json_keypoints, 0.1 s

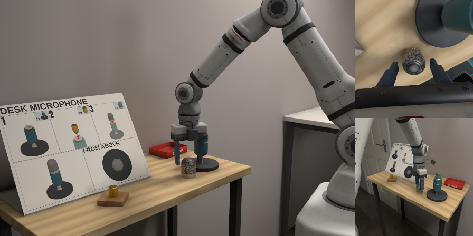R 562 14 856, 0 0 -100, -66 -75 0, 64. Camera -43 1060 1236, 52 -83 -19, -85 -53 0
{"arm": {"points": [562.1, 14.8, 976.4, 589.9, 46.1, 856.3, 534.4, -17.3, 856.5]}}

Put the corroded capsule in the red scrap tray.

{"arm": {"points": [561.6, 7.8, 1015.1, 582.0, 30.8, 895.0, 541.0, -16.0, 895.3]}}
